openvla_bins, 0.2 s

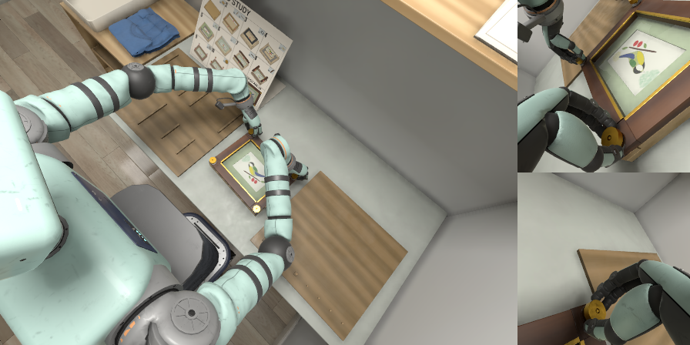R 130 11 882, -8 36 93, 97 25 -1, 17, tips 11 24 104, 21 54 105, 6 54 105. L -29 -159 931, -8 35 93, -73 -66 18, 17, tips 12 -25 104, 21 -55 106, 5 -54 105. Base. Camera 871, 8 -35 -93

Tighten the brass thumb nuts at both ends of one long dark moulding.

128 128 128 130 124 121 60 127 124 129 129 130 129 128 130 129 129 128 128 128 125 120 62 128 132 129 129 125 129 128 126 129 128 128 128
